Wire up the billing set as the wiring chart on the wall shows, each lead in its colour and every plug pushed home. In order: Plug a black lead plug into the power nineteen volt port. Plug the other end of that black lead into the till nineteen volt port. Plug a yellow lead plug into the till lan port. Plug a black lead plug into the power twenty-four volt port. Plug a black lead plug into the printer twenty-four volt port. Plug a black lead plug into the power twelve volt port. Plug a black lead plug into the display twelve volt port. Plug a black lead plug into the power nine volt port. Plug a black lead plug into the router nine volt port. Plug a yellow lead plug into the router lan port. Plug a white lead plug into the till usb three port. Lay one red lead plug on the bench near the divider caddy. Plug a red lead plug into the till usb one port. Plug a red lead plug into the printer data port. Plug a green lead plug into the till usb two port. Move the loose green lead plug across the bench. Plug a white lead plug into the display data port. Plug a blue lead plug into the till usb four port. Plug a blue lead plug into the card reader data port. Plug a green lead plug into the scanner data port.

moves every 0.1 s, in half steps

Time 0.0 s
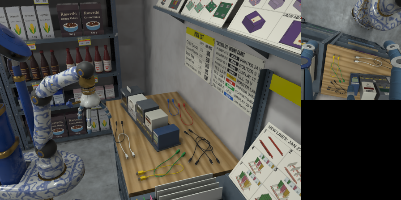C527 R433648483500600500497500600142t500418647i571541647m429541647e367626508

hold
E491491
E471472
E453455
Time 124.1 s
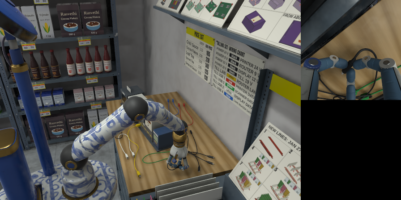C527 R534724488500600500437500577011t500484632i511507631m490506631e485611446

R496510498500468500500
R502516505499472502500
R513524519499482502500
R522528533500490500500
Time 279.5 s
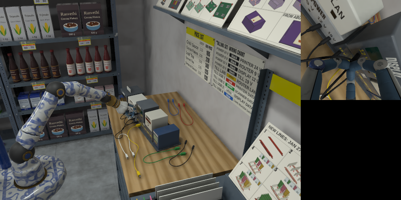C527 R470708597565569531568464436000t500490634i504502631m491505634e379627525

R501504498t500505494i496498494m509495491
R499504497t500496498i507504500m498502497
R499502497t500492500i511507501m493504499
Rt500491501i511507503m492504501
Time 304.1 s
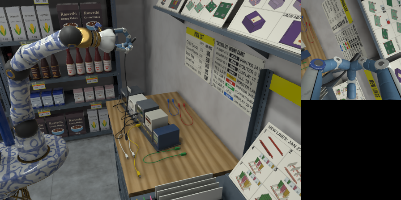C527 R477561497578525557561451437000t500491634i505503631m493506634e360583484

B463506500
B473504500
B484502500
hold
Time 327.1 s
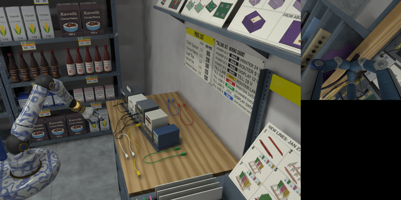C527 R407728613565571526562431537001t500492634i504503632m491507634e358622541

R506412501536536517500
R510416503538536518500
R518418504538536518500t500510493i489493491m513491489
R536434513535536519500t500511492i488492490m514490488
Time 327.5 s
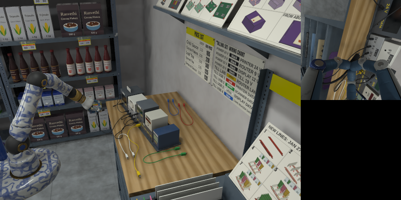C527 R409709614563573529576435498001t500492634i504503632m491507634e354615531

R558454524533538518500
R580478532531536515500
R591492537530532512500e551538527
R593500538528530511500
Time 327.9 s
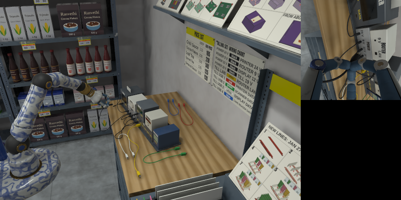C527 R425701621561574529577452458000t500491634i504503632m491506634e362619533

R591506537526528510500
R577514533519522507500
R562522528513514504500
R540528517508506502500
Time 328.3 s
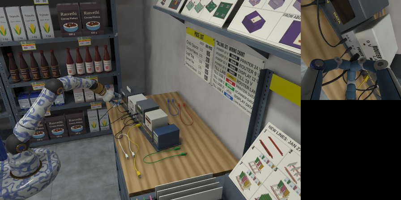C527 R441703627561574529572465440000t500491634i504503632m491506634e372630540

R526528510
R513518506
hold
R497498501501500498500
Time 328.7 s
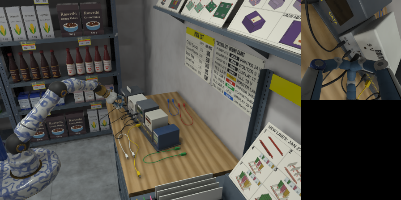C527 R446707629561573530571466438000t500491634i504503632m491506634e374633542

R498498499
hold
hold
hold
R514500507500510500500t500514489i485490486m518488484
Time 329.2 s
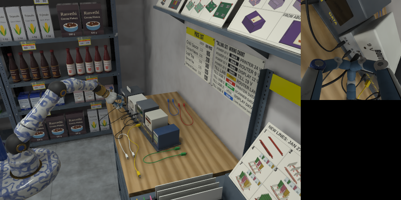C527 R446707629561573530571466438000t500491634i504503632m491506634e373633542

R527502513500518500500i484490485m519488483
R523504513500512500500t500515488i483490484m519488482
R514500507
R510498503
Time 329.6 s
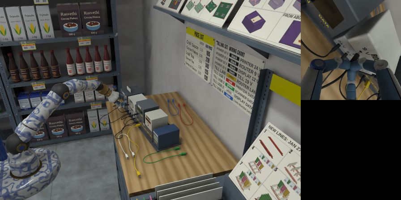C527 R451707632564573525565466432000t500492634i504503632m491506634e375639546

R507500503
R511500505
R513502504
R514502503
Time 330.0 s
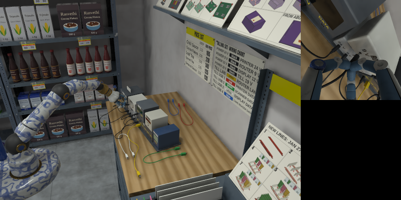C527 R451707632563573525565466432000t500491634i504503632m491506634e375640547

hold
hold
hold
hold
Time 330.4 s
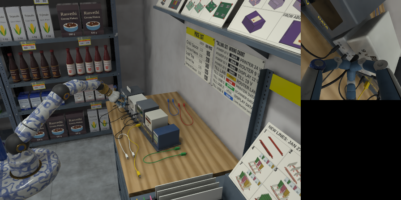C527 R451707632564573525565466432000t500491634i504503632m491506634e375640547

R502504496504496493500
R494506490505492489500
R495504493503494493500
R503498499t500512491i488492489m515490486
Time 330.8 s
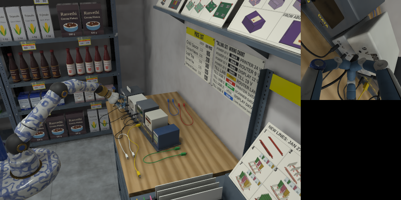C527 R451708631566569529566465434000t500491634i504503632m491506634e373636546

R507500503i488492490m515491487
R509500504
R509500504i488492489m516490486
R512502503t500514489i486491487m517489484
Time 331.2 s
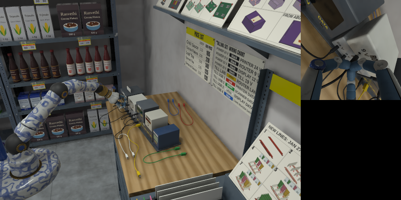C527 R451708632566569529566465434001t500491634i503503632m491506634e374638546

Ri485490486m519489483
R513500502t500516488i484490485m520488482
hold
hold
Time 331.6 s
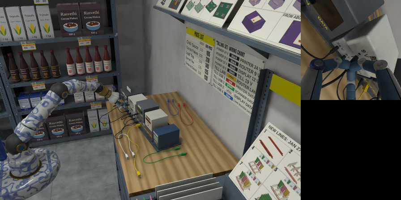C527 R452708632566569529566465434001t500491634i503503631m490506634e374638546

hold
R504500500505492489500e495486493
R499496497510486480500
R493496497511484477500
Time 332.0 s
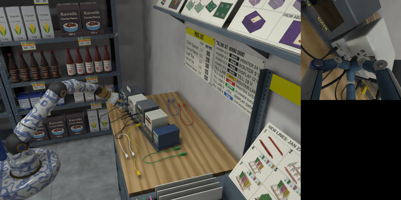C527 R451707632569563535567462436000t500491634i503503632m490506635e372635545

R487494498510484478500
R494496499505490489500t500512491i488492490m516491487
R504500502i489492490
R510502503
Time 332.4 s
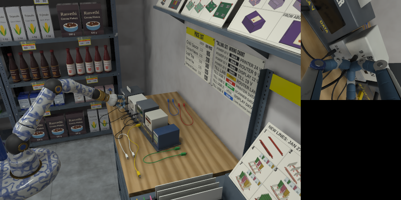C527 R450706632572555542568459439000t500491634i503503632m490506635e367632546

R507500503
R510498503t500513490i487491488m517490485
R513500504t500515488i486491486m519489483
Rt500516487i484490484m520488481
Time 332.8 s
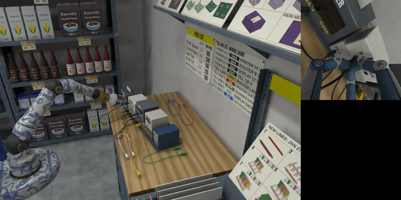C527 R451706633572555543568459439001t500491634i503503632m490506635e367632546

Ri485490485
hold
hold
hold
hold
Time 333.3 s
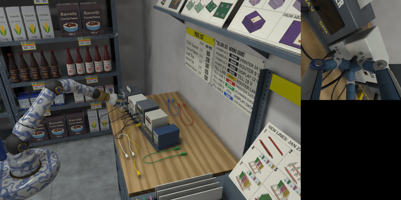C527 R451706633572555542568459439000t500491634i503503631m490505634e367632546

hold
hold
hold
hold
R504500500
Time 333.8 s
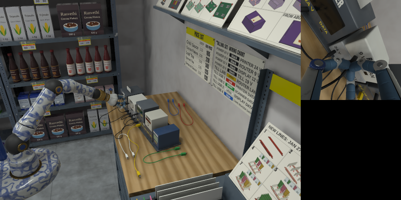C527 R451706633572555542568459439000t500491634i503503631m490505634e367632546

R497500496
R492500494
R484496492t500515489i486491488m519490484
R482496491t500512491i489493491m516491487
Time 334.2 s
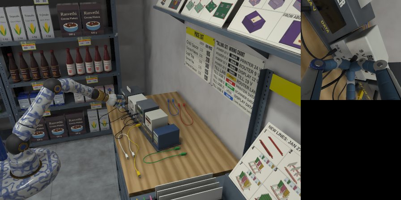C527 R449706632572555542568459439000t500491634i503503632m490505635e366630546

R484498492
hold
R496498498
hold
hold
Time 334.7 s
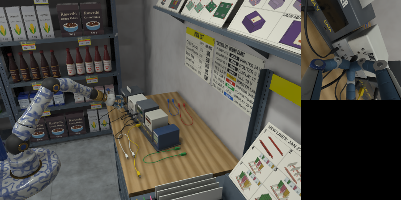C527 R447706630572555542568459439000t500491634i503503632m490506635e364629545

R494510499498498504500t500512491i490493491m515491488
R488520497497498507500t500511492i491493492m514492489
R480530495494500513500i491494493m513493490
R475540492490500515500t500510493i492494493
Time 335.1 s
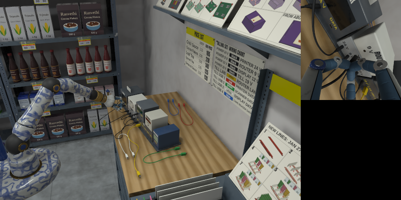C527 R444710630568560541570461441000t500491635i503503632m490506635e365629545

R473548491487500518500
R469556490486500520500t500509493i493495494m512493491
R470556492489500519500t500510493i492494493m512493490
R477552493490500515500t500509493i493495494m511493491
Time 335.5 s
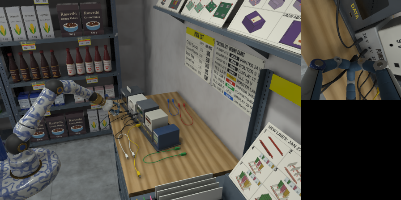C527 R438722628560572535575465444001t500491635i503503632m490506635e369632545

R488546497495500511500
R496542500
R498532499
R498522499
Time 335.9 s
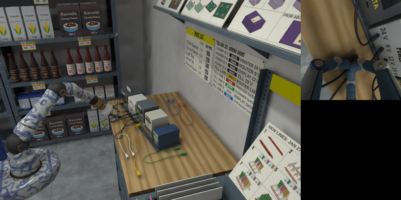C527 R436731628556576534577467445001t500491635i503503632m490506635e370636548

R501512498
hold
Rt500510493i491494493m512492490
Rt500511492i490494492m512492489
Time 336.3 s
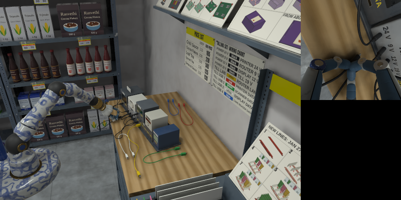C527 R436732628556576533577467445000t500491634i504503632m491506635e370636548

Ri490493492m513492489
Rt500510493i491494493m512492490
Rt500509493i492495494m510493491
Rt500508494i493495495m510493492
Rm509494492
Ri494496496m509494493
Rt500508495m508494493
Rt500507495
Rt500506495i496497496m507495493
Rt500500497i502500499m502498496
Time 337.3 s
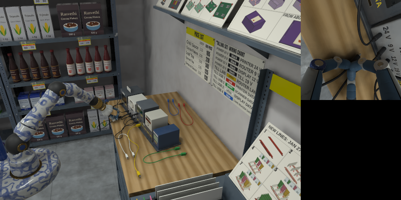C527 R436732628556576533577467445001t500491634i504503632m491506634e370636548

Rt500493499i509505501m495502498
Rt500490500i512506501m492503499
Rt500490500i511506501m490504500
Rt500492501m490503502
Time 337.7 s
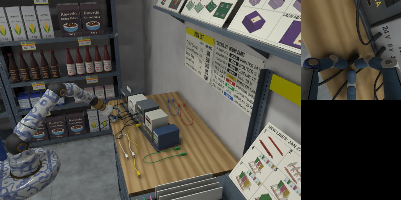C527 R436732627556576534577467445015t500484632i514508632m489508631e371636548

Rt500493500m491502502
Ri501501501m492501503
R497504501t500495501m492501502
R497502501t500496502m493500502
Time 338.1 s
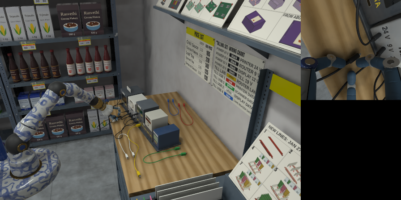C527 R436732628556576534577468445024t500480631i517510633m483511632e371636548

R500494500m493500502
R500484500t500501501i497498498m499498500
R498472499t500507497i493496495m507495496
R498460499t500511495i488493492m514493492
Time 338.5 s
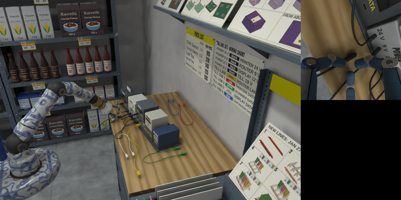C527 R436727628556576534577467445017t500482631i513507630m484508630e370635546

R500464500t500501501i502501502m500501501
R503480499m496503504
Rt500495503
hold
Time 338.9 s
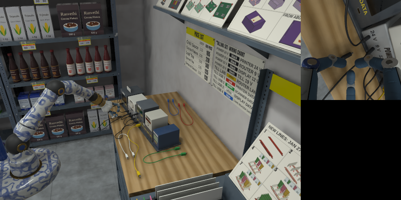C527 R436723627556575534577467445020t500482633i515509632m484509632e370633544

hold
hold
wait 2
R501496494493510510500t500498500i502501500m498501500
R501494489488518521500
